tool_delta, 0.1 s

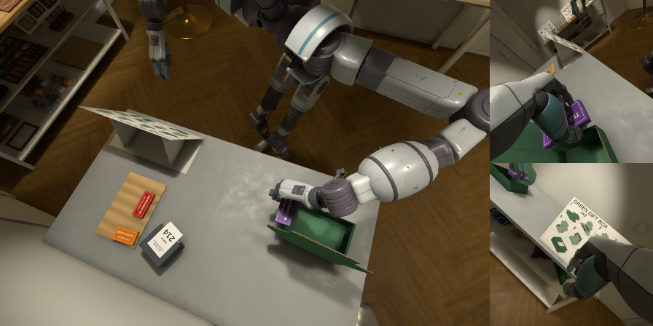R -391 866 809, -1 100 -9, -11 -9 -99, 28, tips 22 34 153, 30 82 155, 6 82 155. L 119 904 224, -5 100 -4, 93 3 -38, 52, tips 21 -17 153, 30 -89 154, 6 -89 155. Base. Camera 1893, -4 93 38, 100 5 0

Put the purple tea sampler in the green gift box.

R500500500500500500501t500500500m500500500 L491556507499501504485t502478497i500511498m500508498 B500500500
